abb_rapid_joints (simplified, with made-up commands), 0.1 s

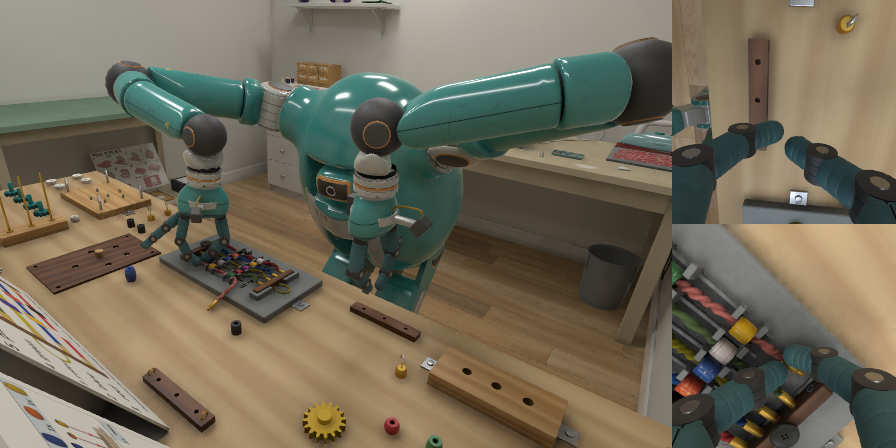R joints 120 59 -85 122 91 -84 133, 432 -105 30, 8 -7 -99, 72 -68 11, 45, tips 0 -6 144, 12 8 147, -12 104 128. L joints 150 90 -115 131 -69 77 62, 381 243 93, -7 0 -100, 100 0 -7, 48, tips 0 9 145, 12 -9 146, -12 -103 128. Torso joints 358. Base. Camera 851 517 434, -73 -54 -42, -60 80 4
T_ROB_R: MoveAbsJ [120.1,59.3,-84.8,122.2,90.7,-83.7,132.6], v10, fine, tool0;
T_ROB_R: g_MoveTo 45.1;
T_ROB_R: Set_thumb [0.0,-6.5,143.8];
T_ROB_R: Set_index [11.5,7.9,146.7];
T_ROB_R: Set_middle [-11.5,103.6,128.2];
T_ROB_L: MoveAbsJ [150.2,90.1,-115.2,130.8,-68.7,76.7,61.9], v10, fine, tool0;
T_ROB_L: g_MoveTo 48.1;
T_ROB_L: Set_thumb [0.0,9.2,145.2];
T_ROB_L: Set_index [11.5,-8.5,146.3];
T_ROB_L: Set_middle [-11.5,-103.4,128.0];
Set_torso [357.7];
Set_base [0.0,0.0,0.0];

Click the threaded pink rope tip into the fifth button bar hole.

T_ROB_R: MoveAbsJ [119.9,59.2,-85.0,122.1,90.3,-83.6,132.6], v20, fine, tool0;
T_ROB_R: g_MoveTo 42.6;
T_ROB_R: Set_thumb [0.0,-4.3,142.3];
T_ROB_R: Set_index [11.5,7.7,146.7];
T_ROB_R: Set_middle [-11.5,103.6,128.3];
T_ROB_L: MoveAbsJ [150.2,90.0,-115.2,130.7,-68.6,76.7,61.9], v10, fine, tool0;
T_ROB_L: g_MoveTo 48.4;
T_ROB_L: Set_thumb [0.0,9.1,145.2];
T_ROB_L: Set_index [11.5,-8.4,146.3];
T_ROB_L: Set_middle [-11.5,-103.5,127.9];
